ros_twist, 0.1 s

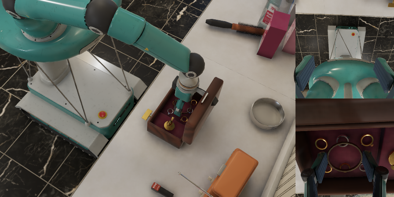R 622 -114 50, 0 0 -100, -1 -100 0, 61. L 438 35 401, 0 0 -100, 0 -100 0, 96. Camera 795 -694 1091, -24 44 -86, 86 52 3

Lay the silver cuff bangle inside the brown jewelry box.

right_twist: {linear: {x: 0.000, y: 0.000, z: 0.000}, angular: {x: 0.00, y: 0.00, z: 0.00}}
right_gripper: {position: 0.071}
left_twist: {linear: {x: 0.000, y: 0.000, z: 0.000}, angular: {x: 0.00, y: 0.00, z: 0.00}}
left_gripper: {position: 0.096}
